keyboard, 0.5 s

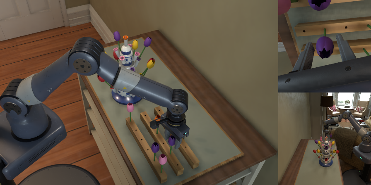R 128 933 676, 0 100 -1, -60 0 80, 46. Base. Camera 1075, 0 70 71, 100 0 0

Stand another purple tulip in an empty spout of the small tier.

> w1 x24
